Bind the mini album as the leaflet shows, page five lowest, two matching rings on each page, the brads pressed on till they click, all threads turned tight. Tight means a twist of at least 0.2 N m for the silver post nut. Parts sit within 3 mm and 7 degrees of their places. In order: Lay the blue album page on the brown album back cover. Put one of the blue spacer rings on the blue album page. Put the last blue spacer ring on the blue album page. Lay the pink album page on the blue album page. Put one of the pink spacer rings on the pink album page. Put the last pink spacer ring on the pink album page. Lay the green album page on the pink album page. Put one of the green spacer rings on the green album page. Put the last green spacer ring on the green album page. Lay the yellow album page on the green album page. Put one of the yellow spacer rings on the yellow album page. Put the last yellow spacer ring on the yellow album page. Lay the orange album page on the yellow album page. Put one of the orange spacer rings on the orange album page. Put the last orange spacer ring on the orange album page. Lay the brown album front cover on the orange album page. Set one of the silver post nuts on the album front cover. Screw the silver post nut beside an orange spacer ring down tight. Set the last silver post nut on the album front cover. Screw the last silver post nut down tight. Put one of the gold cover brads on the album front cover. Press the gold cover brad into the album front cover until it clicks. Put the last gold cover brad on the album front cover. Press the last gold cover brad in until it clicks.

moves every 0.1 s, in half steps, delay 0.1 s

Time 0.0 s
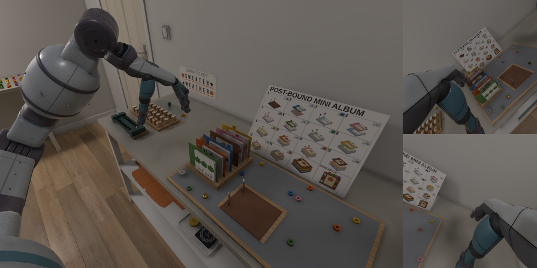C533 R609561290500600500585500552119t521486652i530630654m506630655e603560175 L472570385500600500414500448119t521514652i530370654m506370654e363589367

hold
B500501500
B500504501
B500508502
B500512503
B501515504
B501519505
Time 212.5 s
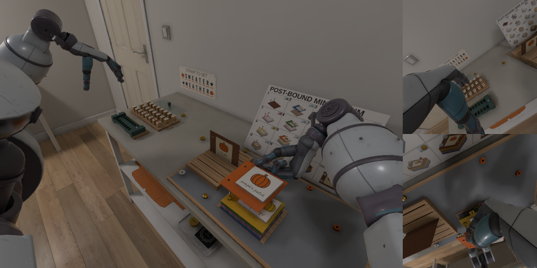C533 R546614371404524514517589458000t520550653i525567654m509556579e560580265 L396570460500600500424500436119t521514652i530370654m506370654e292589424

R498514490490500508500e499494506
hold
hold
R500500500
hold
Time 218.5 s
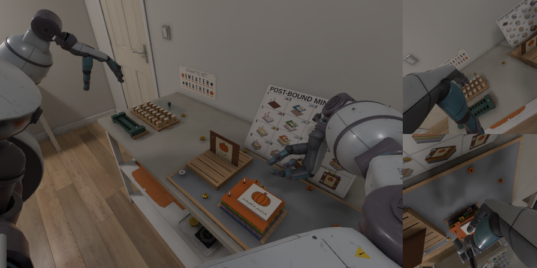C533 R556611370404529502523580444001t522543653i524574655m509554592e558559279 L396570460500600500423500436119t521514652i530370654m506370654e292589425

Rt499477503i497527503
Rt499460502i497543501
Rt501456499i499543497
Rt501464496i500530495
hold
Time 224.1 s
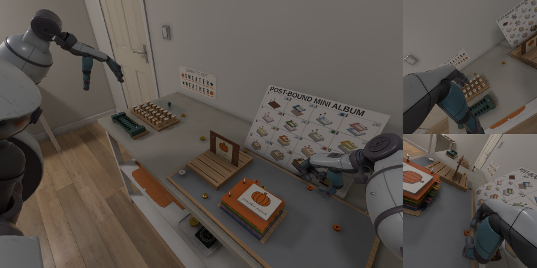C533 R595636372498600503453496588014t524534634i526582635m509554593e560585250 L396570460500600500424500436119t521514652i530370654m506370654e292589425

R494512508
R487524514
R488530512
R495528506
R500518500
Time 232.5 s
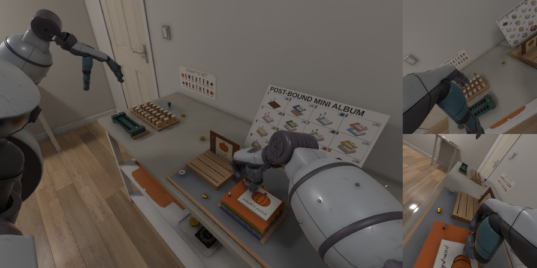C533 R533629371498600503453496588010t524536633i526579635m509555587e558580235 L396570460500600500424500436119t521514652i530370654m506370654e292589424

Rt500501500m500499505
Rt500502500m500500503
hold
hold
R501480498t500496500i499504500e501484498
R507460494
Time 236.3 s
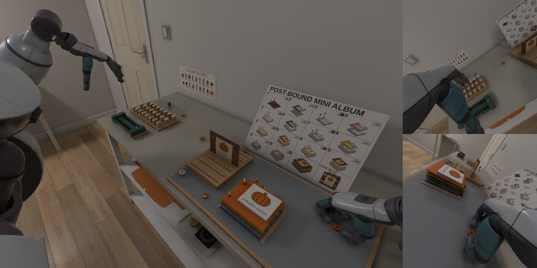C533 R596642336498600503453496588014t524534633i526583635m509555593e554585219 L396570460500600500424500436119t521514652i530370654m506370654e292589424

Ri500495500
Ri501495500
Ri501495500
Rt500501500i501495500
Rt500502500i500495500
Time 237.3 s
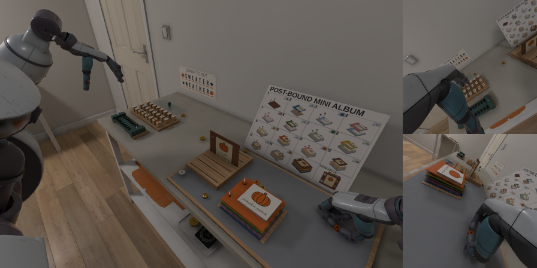C533 R596642337498600503453496588003t524540633i527571635m509554592e554585219 L396570460500600500424500436119t521514652i530370654m506370654e292589424

hold
Rt500505498i500496498m500500497
R500500500t500506498i500495498m500500497e499492497
R500498500m500500497
R500496500t501507497i501494497m500500497
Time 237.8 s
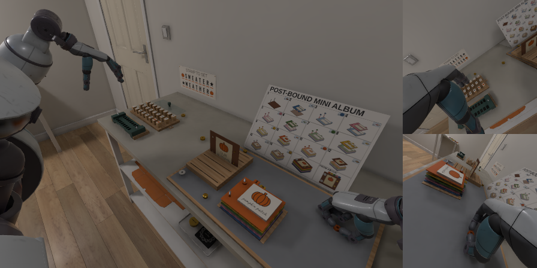C533 R596642336498600503453496588003t524540633i527571635m509554587e554584219 L396570460500600500424500436119t521514652i530370654m506370654e292589424

R500492500
Rt501508497i501492497m500500498
hold
R500498500t502510496i502491496m500501498
hold
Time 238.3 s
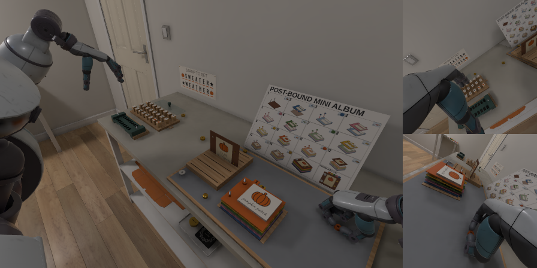C533 R596641336498600503453496588003t523540633i527571636m509555584e554584219 L396570460500600500424500436119t521514652i530370654m506370654e292589424

Rt502511495i502490494m500500497
R495492502
R488474503
R470456508t502512495i502489494m500501498
R445446515
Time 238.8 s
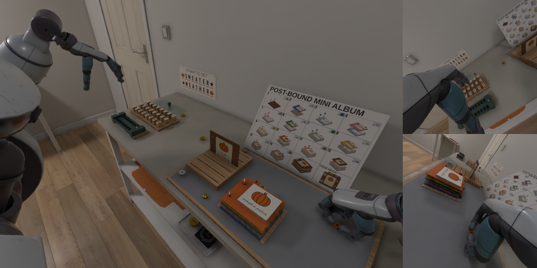C533 R594637337498600503453496588003t524540634i527571636m509555580e554582218 L396570460500600500424500436119t521514652i530370654m506370654e292589424

R423442520e497476483
R412440524e498472486
R407448526
R403458526
R400472527
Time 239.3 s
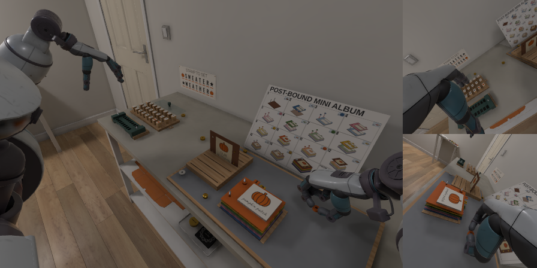C533 R573623343499600503453497588003t524540634i527571636m509556579e553577214 L396570460500600500424500436119t521514652i530370654m506370654e292589425

R395486527
R393496528e501494503
R393498528e503492508
R393498528e505494513
R395500529e507498519
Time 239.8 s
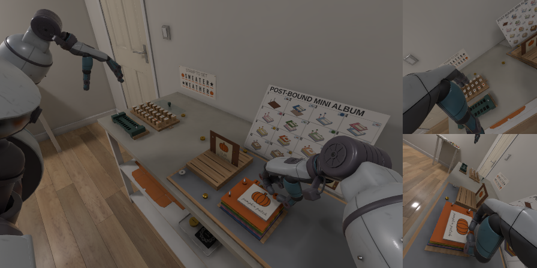C533 R546620350499600503453497588003t524540634i527571636m509556579e553576216 L396570460500600500424500436119t521514652i530370654m506370654e292589424

R400500527e508498526
R405502525e509498528
R421502519
R442498516
R467498509
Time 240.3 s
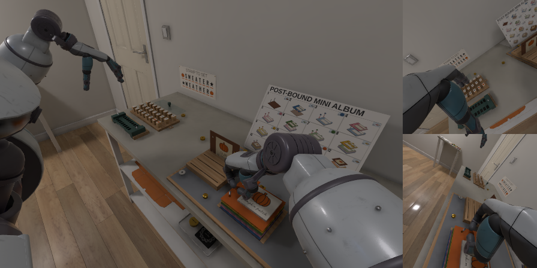C533 R522620357499600503453497588003t524540634i527571636m509556579e556575223 L396570460500600500424500436119t521514652i530370654m506370654e292589424

hold
R498500499
hold
R500500500
R502504501
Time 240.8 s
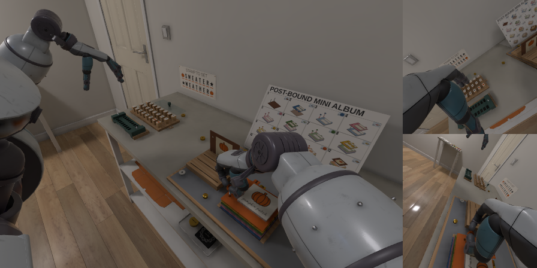C533 R519620357498600503453496588003t524540634i527571636m509556579e556575223 L396570460500600500423500436119t521514652i530370654m506370654e292589424

R502508501
R502510501
R502512501
R502512501
R500510500
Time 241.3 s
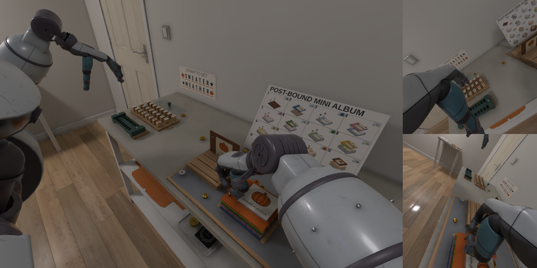C533 R519622358498600503453496588003t524540634i527571636m509556579e556576223 L396570460500600500424500436119t521514652i530370654m506370654e292589424

R500508500
R500506500
R500506500
R500508500
R500510500
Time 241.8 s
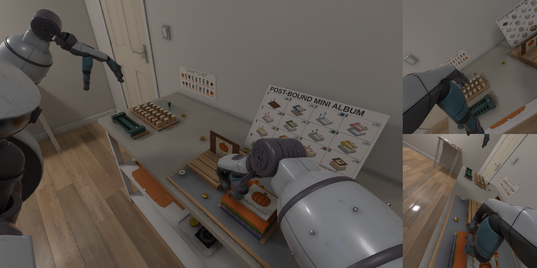C533 R519624358498600503453496588003t524540634i527571636m509556579e556577223 L396570460500600500424500436119t521514652i530370654m506370654e292589424

R500510500
R500512500
R498512499
R498512499
R500512500
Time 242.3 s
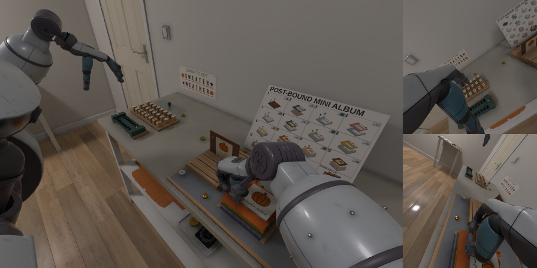C533 R519627358498600503453496588003t523540634i527571636m509556579e556578223 L396570460500600500424500436119t521514652i530370654m506370654e292589424

R500510500
hold
hold
hold
Rt501506497i501495497
Rt500500499i500499500
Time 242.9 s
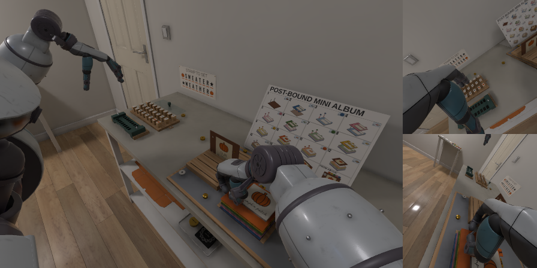C533 R519628358498600503453496588003t523540634i527571636m509556579e556579223 L396570460500600500424500436119t521514652i530370654m506370654e292589424

Rt500499500i500501500
hold
Rt500498501i500502500
Rt500497500i499506499m500499505
Rt500496500i499507499m500500507
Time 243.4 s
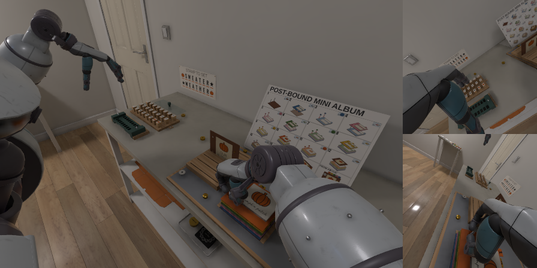C533 R519628358498600503453496588005t523539634i527572636m509556579e556579223 L396570460500600500424500436119t521514652i530370654m506370654e292589424

Rt500498499m500500507
Rt501500500m500500507
Rt501502500m500499506
Rm500499505
Rt500501500
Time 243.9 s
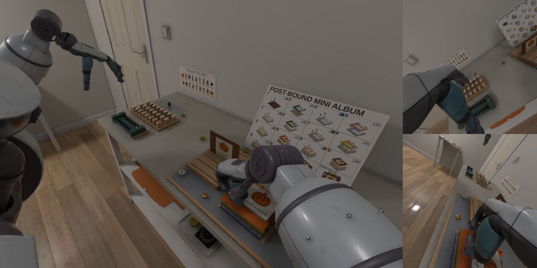C533 R519628358498600503453496588009t524538633i526579635m509555591e556579223 L396570460500600500424500436119t521514652i530370654m506370654e292589424

Rm499500502
hold
Rm500500501
R500492500
R500476500e501484498
R500464500
R500464500
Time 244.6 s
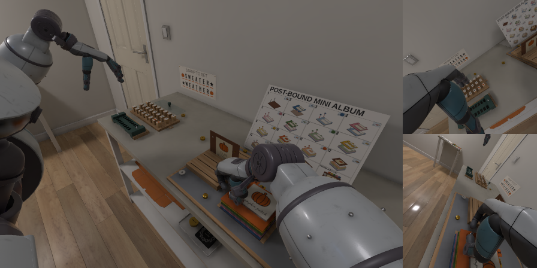C533 R519625358498600503453496588008t524538633i526579635m509554593e556576223 L396570460500600500424500436119t521514652i530370654m506370654e292589424

R500476500
hold
R500498500
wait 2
Rt500499501i499501502
Rt500491510i497511512
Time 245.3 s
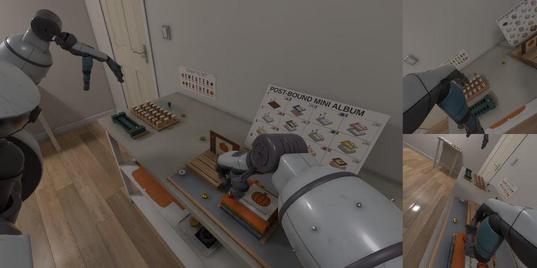C533 R519621358498600503453496588009t524538634i526579636m509554593e556576223 L396570460500600500424500436119t521514652i530370654m506370654e292589424

Rt501476519i496530519
Rt502458518i497542515
Rt499461509i499536505
Rt497473501i500517499
Rt496488498i500507498
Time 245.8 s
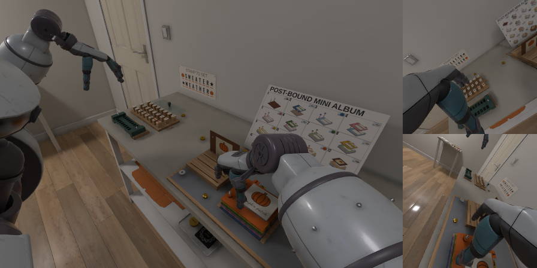C533 R519621358498600503453496588078t524492653i522626654m509554593e556576223 L396570460500600500424500436119t521514652i530370654m506370654e292589424

Rt498494499
hold
hold
R502496505501504503500t500507501i500496501
R505490509501510507500t500511502i500493502
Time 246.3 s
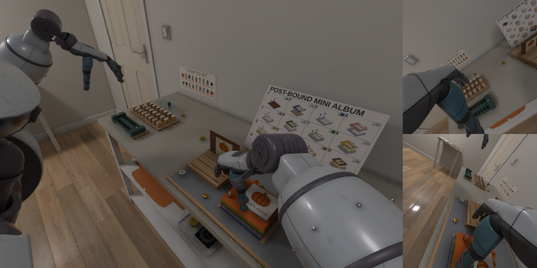C533 R519621358498600503454496589083t522488652i522628653m509554593e556576223 L396570460500600500424500436119t521514652i530370654m506370654e292589424

R507486514501516512500t500513501i500490501
R508482517501518513500t500512500i500490500
R509480519502522514500t500511500i500490500
R511480520502524514500t499511500i499490500
R511480520502524516500t499511500i499490500e500492500
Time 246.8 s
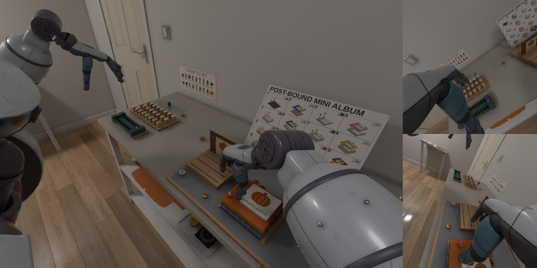C533 R521617362488599506469491595058t522505653i522614655m509554593e556576224 L396570460500600500424500436119t521514652i530370654m506370654e292589424

R510478522503524517500t500511500i500489500
R510478522503526517500t500511500i500489500
R510478522503526517500t500510500i500489500
R510478522503526519500t500509500i501489500
R511478520501526518500t500508500i501489500
